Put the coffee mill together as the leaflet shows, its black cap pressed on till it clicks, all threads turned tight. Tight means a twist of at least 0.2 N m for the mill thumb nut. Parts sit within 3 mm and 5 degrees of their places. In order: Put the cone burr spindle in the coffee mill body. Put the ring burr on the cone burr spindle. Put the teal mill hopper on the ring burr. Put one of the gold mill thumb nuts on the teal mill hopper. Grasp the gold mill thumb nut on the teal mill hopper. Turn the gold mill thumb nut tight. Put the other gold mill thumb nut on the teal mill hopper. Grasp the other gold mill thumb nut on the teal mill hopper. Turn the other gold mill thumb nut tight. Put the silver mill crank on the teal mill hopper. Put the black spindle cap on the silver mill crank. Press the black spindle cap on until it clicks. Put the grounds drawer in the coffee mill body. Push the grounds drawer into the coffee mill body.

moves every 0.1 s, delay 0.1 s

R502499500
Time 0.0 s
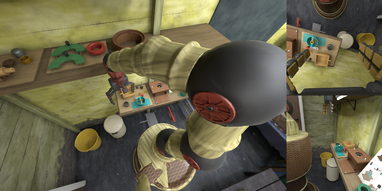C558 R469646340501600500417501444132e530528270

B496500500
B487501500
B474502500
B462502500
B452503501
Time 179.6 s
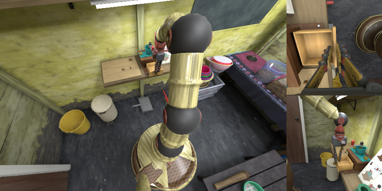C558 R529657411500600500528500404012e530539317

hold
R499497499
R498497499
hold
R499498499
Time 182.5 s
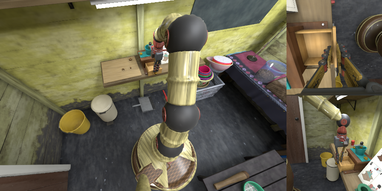C558 R527659414500600500528500404012e529541321

R498498503
R498498503
R498498504
R499498504
R499498503
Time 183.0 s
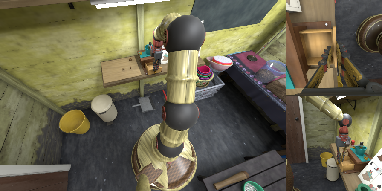C558 R526658417500600500528500404012e529542323

R498498503
R498498502
R499498501
hold
hold
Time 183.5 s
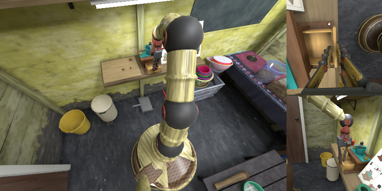C558 R526659419500600500528500404012e529543324

hold
hold
R500498499500500500517
hold
hold
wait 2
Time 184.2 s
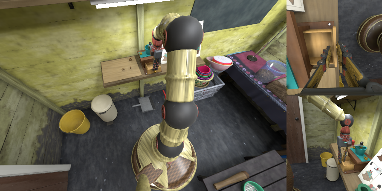C558 R526659419500600500528500404021e529543324

hold
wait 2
R500495498
R500489498
R501484496502500500500
R502481490504500501500
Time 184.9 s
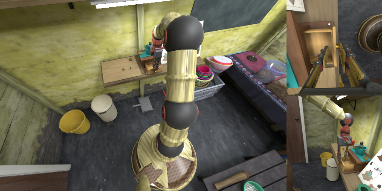C558 R526657419500600500528500404029e529543323

R504484482506500502500
R507491477508500502500
R508497475509500503500
R507498475509500503500
R507502476508500502500
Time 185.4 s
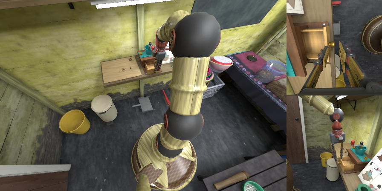C558 R528651410496599512528513405029e531535308

R506509479507500502500
R504520485505500502500
R502528493
R498527503
R495516515
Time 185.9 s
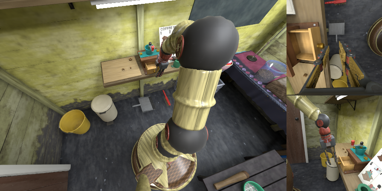C558 R531660402493597523527524407030e532534299

R493505521
R492499523
R492498523501500500500
R493498523
R493498520
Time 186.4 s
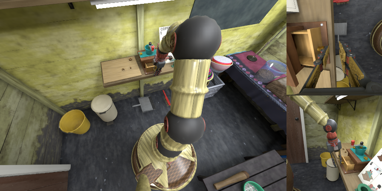C558 R527665413493597523527524407029e531538310

R495497515
R497497508
hold
hold
R500498499
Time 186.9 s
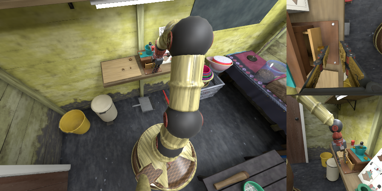C558 R525664420493597523527524407029e530540315

hold
R499499500
R499499502
R499498503
R498498503
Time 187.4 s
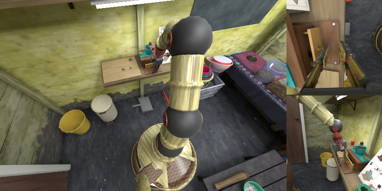C558 R525665421493597523527524407029e530540316

R498498503
R499498503
R499498503
R498498503
R498498504
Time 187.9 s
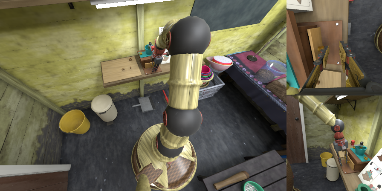C558 R524664423493597523527524407029e530541317

R498498504
hold
R499499500
hold
hold
R502498493500500500530
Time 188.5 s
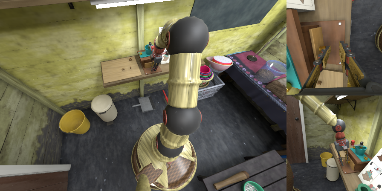C558 R524664425493597523527524407029e530542319

R504497485
R507493478
R508489472
R509482470
R509477471
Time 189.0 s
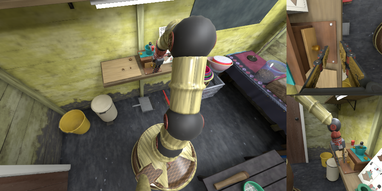C558 R526662416493597524527525407032e531538311

R507478475
R505482480
R504487485
R503491490
R501495495
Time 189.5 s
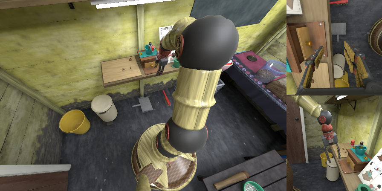C558 R530653404493597524527525407060e532533297

hold
R500498499
hold
hold
hold
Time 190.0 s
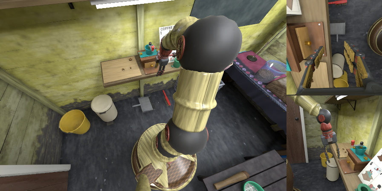C558 R530652403493597523527524407060e532533296

hold
hold
hold
hold
hold
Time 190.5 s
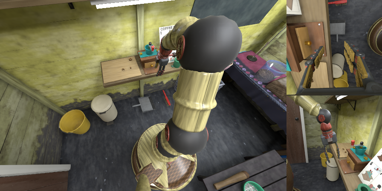C558 R530652403493597523527524407060e532533296

done
